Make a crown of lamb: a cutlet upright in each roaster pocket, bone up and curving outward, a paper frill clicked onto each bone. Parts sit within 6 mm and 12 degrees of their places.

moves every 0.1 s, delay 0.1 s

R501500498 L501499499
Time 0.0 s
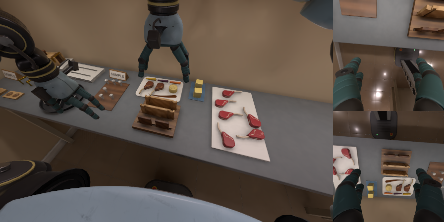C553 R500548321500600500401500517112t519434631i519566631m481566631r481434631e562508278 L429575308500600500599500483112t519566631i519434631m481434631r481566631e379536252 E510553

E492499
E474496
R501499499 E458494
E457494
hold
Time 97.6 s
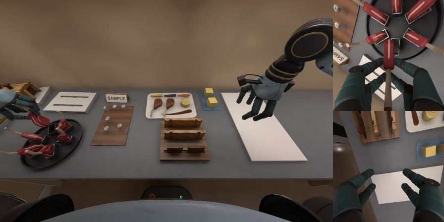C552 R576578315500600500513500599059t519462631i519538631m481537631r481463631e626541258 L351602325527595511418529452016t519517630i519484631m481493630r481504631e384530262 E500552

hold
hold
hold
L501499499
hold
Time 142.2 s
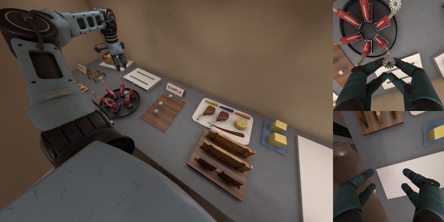C552 R613578246500600500575500566059t519462631i519538631m481537631r481463631e613541171 L435588399500600500447500585009t519513631i519488631m481492630r481504631e422527324 E541552

hold
L500505498
L501511497
L500515497
L500514498
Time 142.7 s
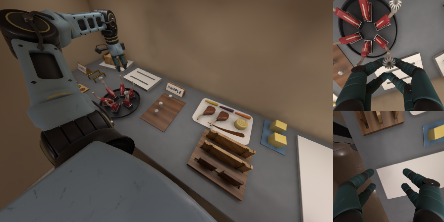C552 R613578246500600500575500566059t519462631i519538631m481537631r481463631e613541171 L436589399500600500447500585009t519513631i519488631m481492630r481504631e422528324 E541552

L499512498
L500509498
L500507498
L500505499
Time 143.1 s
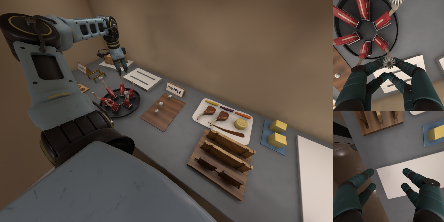C552 R613578246500600500575500566059t519462631i519538631m481537631r481463631e613541171 L436594399500600500447500585009t519513631i519488631m481492630r481504631e421529324 E541552

L500504499
L500504499
hold
hold
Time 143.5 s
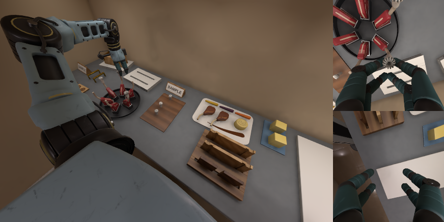C552 R613578246500600500575500566059t519462631i519538631m481537631r481463631e613541171 L436596399500600500447500585009t519513631i519488631m481492630r481504631e421530324 E541552

hold
hold
L500502498t500493497i500513494m500512494r500487493
L500506498t500492497i500514494m500513494r500486493
L499509498m500514494
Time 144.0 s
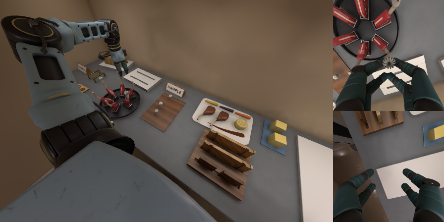C552 R613578246500600500575500566059t519462631i519538631m481537631r481463631e613541171 L436597399500600500447500585008t519513630i519489631m481492630r481504631e421530325 E541552

L499509498t500492497
L500508499
L500507499
L500505498
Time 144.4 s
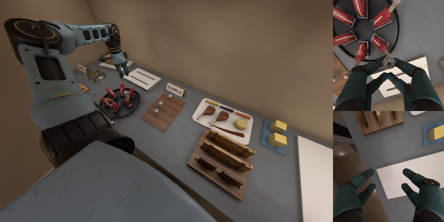C552 R613578246500600500575500566059t519462631i519538631m481537631r481463631e613541171 L436600399500600500447500585008t519513630i519489630m481493631r481504631e421531325 E541552

hold
L499499498
L499495499
L499491499
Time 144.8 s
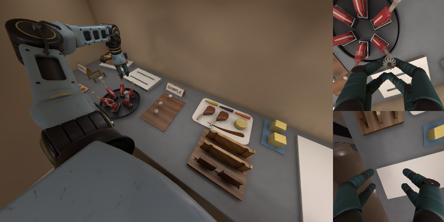C552 R613578246500600500575500566059t519462631i519538631m481537631r481463631e613541171 L436600399500600500447500585008t519513630i519489630m481493631r481504631e421531325 E541552

L500489499
L500490498
hold
hold
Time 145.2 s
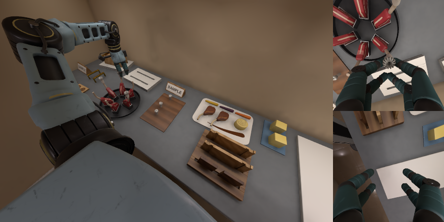C552 R613578246500600500575500566059t519462631i519538631m481537631r481463631e613541171 L436597399500600500447500585008t519513630i519489630m481493631r481504631e421530325 E541552

hold
hold
L500504499
L500508498
L500508498
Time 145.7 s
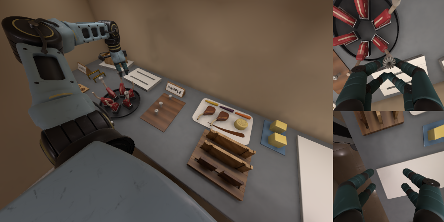C552 R613578246500600500575500566059t519462631i519538631m481537631r481463631e613541171 L436598399500600500447500585008t519513630i519489630m481493631r481504631e421530325 E541552

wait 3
Lt500494498i500510496m500510495r500489495
Lt500498500i500503499m500503499r500496499
Lt500501500i500499500m500499500r500501500
Lt500503500i500497500m500497500r500503500
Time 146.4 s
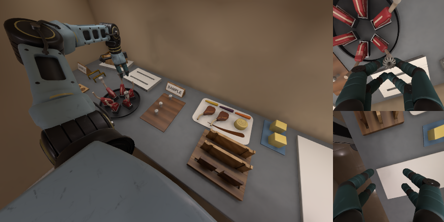C552 R613578246500600500575500566059t519462631i519538631m481537631r481463631e613541171 L436600399500600500447500585009t519514631i519488631m481492631r481505631e421531325 E541552

Lt500505500i500495500m500495500r500505500
Lt500518500i500483500m500481500r500522500
Lt500515500m500481500r500522500
Lt500508500i500489500
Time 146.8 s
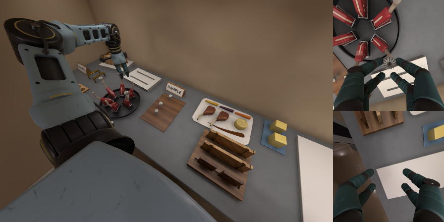C552 R613578246500600500575500566059t519462631i519538631m481537631r481463631e613541171 L436600399500600500447500585031t519526631i519478631m481481631r481517632e421531325 E541552

hold
hold
L500498499i500499500r500502500
L500490499
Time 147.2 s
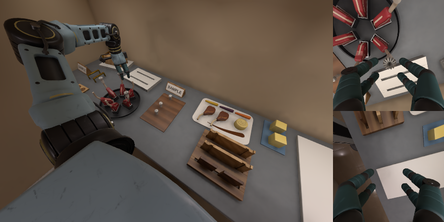C552 R613578246500600500575500566059t519462631i519538631m481537631r481463631e613541171 L436600399500600500447500585042t519530631i519471631m481471631r481529631e421531325 E541552

L500481498
L501469497
L504463495500499500500
L516469489500497500500
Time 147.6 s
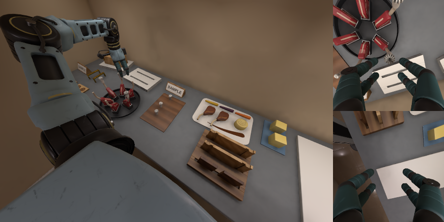C552 R613578246500600500575500566059t519462631i519538631m481537631r481463631e613541171 L436593399500600500447500585043t519530631i519471631m481471631r481529631e421529324 E541552

L531481481500494500500
L551492470500490500500e498485490
L565497462500487500500
L575498456500485499500
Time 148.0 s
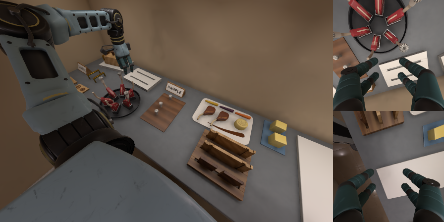C552 R613578246500600500575500566059t519462631i519538631m481537631r481463631e613541171 L445587394500600500443500582043t519530631i519471631m481471631r481529631e421524321 E541552

L578499453500484499500
L580501452499483499500
L579506453499484499500
L573521457499485499500
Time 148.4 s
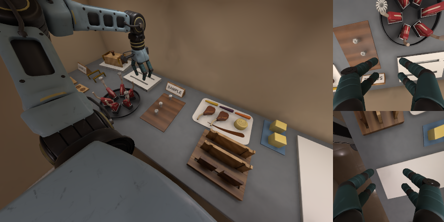C552 R613578246500600500575500566059t519462631i519538631m481537631r481463631e613541171 L473587378499600501427499568043t519530631i519471631m481471631r481529631e425516320 E541552

L563539463499487498500
L544558473499491498500
L527567483499495498500
L512560492
